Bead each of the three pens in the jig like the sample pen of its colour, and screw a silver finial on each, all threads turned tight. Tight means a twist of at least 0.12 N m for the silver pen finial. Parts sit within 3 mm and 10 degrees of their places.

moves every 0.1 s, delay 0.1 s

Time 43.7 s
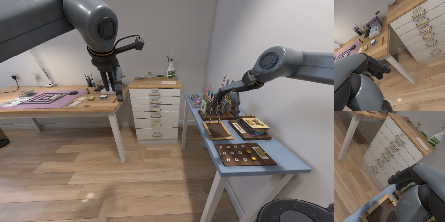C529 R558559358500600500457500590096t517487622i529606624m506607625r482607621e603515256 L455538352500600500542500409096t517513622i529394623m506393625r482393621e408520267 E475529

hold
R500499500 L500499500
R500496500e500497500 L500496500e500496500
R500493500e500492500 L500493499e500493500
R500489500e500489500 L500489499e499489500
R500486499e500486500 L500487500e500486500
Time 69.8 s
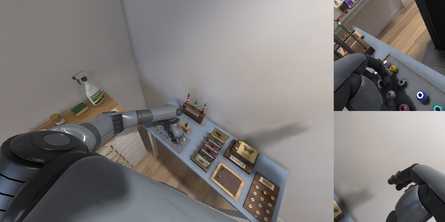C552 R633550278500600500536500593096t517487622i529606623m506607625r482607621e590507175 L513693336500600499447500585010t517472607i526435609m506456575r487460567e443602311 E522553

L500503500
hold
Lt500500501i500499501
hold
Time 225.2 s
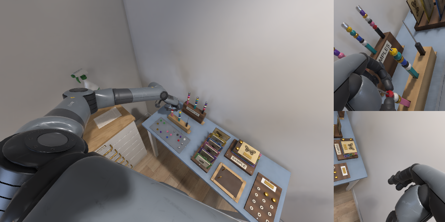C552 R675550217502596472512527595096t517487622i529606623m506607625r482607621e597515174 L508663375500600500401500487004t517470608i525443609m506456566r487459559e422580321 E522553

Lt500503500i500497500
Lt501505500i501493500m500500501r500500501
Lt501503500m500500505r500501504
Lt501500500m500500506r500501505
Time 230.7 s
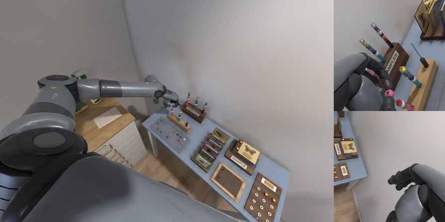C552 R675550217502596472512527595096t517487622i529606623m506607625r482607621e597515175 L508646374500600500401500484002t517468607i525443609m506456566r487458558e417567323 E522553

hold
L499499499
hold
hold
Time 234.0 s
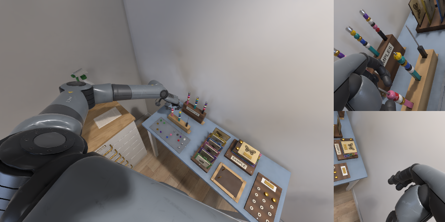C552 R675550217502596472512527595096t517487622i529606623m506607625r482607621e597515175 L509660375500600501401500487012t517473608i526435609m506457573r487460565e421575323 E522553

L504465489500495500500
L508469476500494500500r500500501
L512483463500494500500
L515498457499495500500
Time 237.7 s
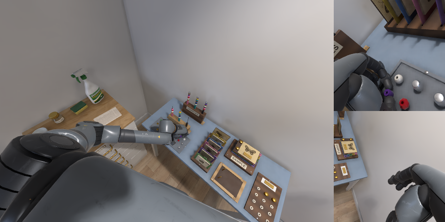C552 R675550217502596472512527595096t517487622i529606623m506607625r482607621e597515175 L522690337500600500409500458001t518467608i525443609m506456575r487460567e423605302 E522553

Lt500499499i500502499m500500499r500500499
Lt500497498i500502498m500500497r500500497
Lt501496498i500504498
L499496500500501500500m500500497r500500497
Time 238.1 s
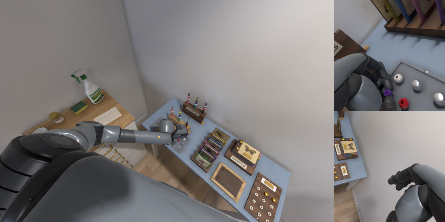C552 R675550217502596472512527595096t517487622i529606623m506607625r482607621e597515175 L522690337500600500409500458001t517467607i525444608m506456572r487459564e423605302 E522553

L500488500500502500500t501497499m500500497r500500497
L501470501500504500500m500500497r500500497e490481515
L500454500500505500500m500500497r500500497e486472521
L500447502500506500500
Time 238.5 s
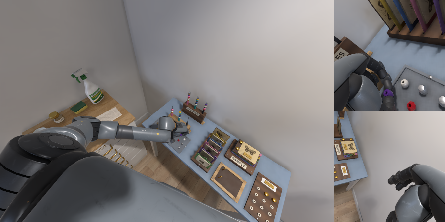C552 R675550217502596472512527595096t517487622i529606623m506607625r482607621e597515174 L522678337500600501407500463000t517467607i525444608m506456569r487459561e419597307 E522553

L499447504500506500500m500500497r500499498
L495450514500507500500
L491457525499507501500
L487467537499506501500
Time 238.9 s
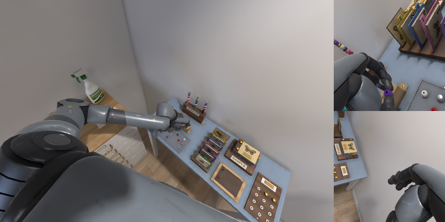C552 R675550217502596472512527595096t517487622i529606623m506607625r482607621e597515175 L520657344500600501404500472000t517467607i525444608m506456566r487458559e414581316 E522553

L484477544500506500500
L482482549500507500500
L482485549499507500500
L483485549499506500500
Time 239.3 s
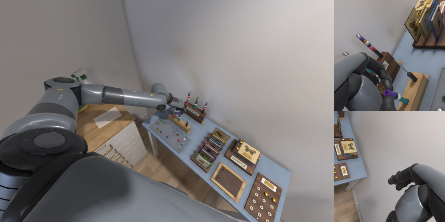C552 R675550217502596472512527595096t517487622i529606623m506607625r482607621e597515174 L513649364500600501402500482000t517467607i525444608m506456566r487458559e415567322 E522553

L484486545500505500500
L490491527500504500500
L496497508
hold
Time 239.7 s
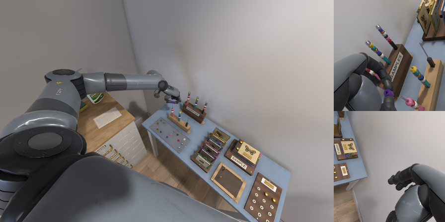C552 R675550217502596472512527595096t517487622i529606623m506607625r482607621e597515174 L508645376500600500401500487000t517467607i525444608m506456566r487458559e418564324 E522553

hold
hold
hold
L498507494
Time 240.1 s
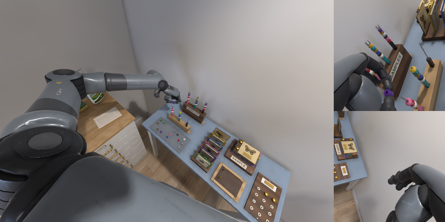C552 R675550217502596472512527595096t517487622i529606623m506607625r482607621e597515175 L508645376500600500401500487000t517467607i525444608m506456566r487458559e418564325 E522553

L496513490
L497513493
L501508499
L503505502
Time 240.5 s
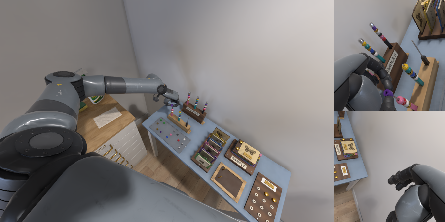C552 R675550217502596472512527595096t517487622i529606623m506607625r482607621e597515175 L508649373500600500401500487000t517467607i525444608m506456566r487458559e418566324 E522553

L503506503
L501507502
L500508501
L500509500
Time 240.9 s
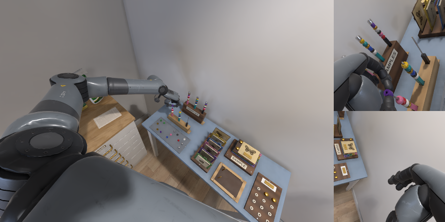C552 R675550217502596472512527595096t517487622i529606623m506607625r482607621e597515174 L508652374500600500401500487000t517467607i525444608m506456566r487458559e419568324 E522553

L500510500
L500509501
L501508502
hold
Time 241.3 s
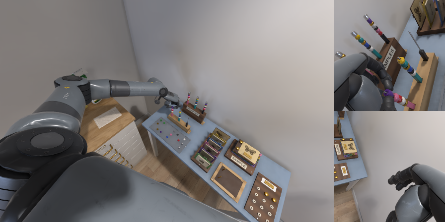C552 R675550217502596472512527595096t517487622i529606623m506607625r482607621e597515175 L509656375500600500401500487000t517467607i525444608m506456566r487458559e421571324 E522553

hold
hold
hold
L500500500
Lt500498500i500502499
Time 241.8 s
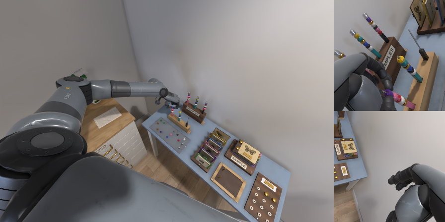C552 R675550217502596472512527595096t517487622i529606623m506607625r482607621e597515175 L509657375500600500401500487000t517467607i525444608m506456566r487458559e421571324 E522553

Lt500499500i500501500
Lt500501500i500499500
Lt500502500i500498500
Lt500503500i500497500
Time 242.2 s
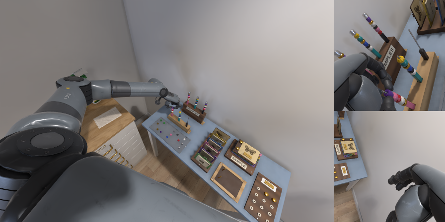C552 R675550217502596472512527595096t517487622i529606623m506607625r482607621e597515175 L509657375500600500401500487002t517468607i525443609m506456566r487458559e421571324 E522553

Lt500503500i500497500
Lt500504500i500493500m500500503r500501503
Lt500502500m500500506r500501505
Lm500500506r500501506
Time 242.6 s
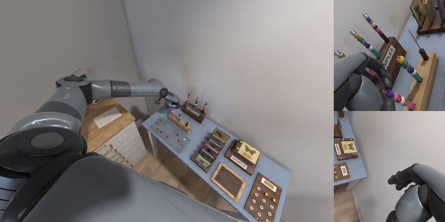C552 R675550217502596472512527595096t517487622i529606623m506607625r482607621e597515175 L509657375500600500401500487009t517472607i525437609m506457567r487459560e421571324 E522553

Lm500500505
L495493496m500500503r500500503
L487480489m500500502e481483495
L478484481e474481491
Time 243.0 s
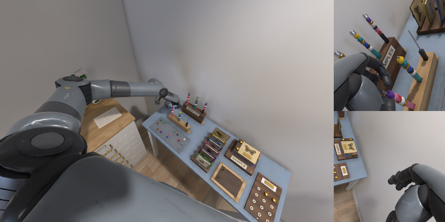C552 R675550217501596472512527595096t517487622i529606623m506607625r482607621e597515174 L507655373500600500401500487010t517472607i526435609m506457574r487460566e417567323 E522553

L472506475e474490487
L469527472m500500501
L468534473
L470535475
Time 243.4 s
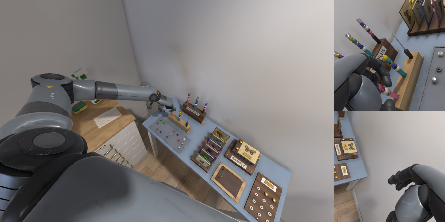C552 R675550217502596472512527596096t517487622i529606623m506607625r482607621e597515175 L495658363500600501401500487010t517472607i526435609m506457575r487460566e407566317 E522553

L472537476
L476540480
L482545484
L490537490
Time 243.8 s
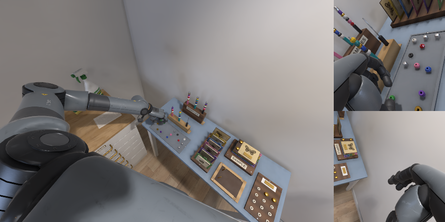C552 R675550217502596472512527595096t517487622i529606623m506607625r482607621e597515175 L484675353500600500401500487010t517472607i526435609m506457575r487460566e404572313 E522553

L496518497
hold
hold
hold
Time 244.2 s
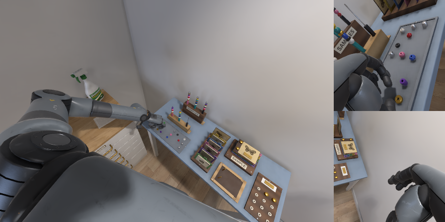C552 R675550217502596472512527595096t517487622i529606623m506607625r482607621e597515174 L482683352500600500401500487010t517472607i526435609m506457575r487460566e405574312 E522553

hold
L500506501
L500511501
L500513500e506506502
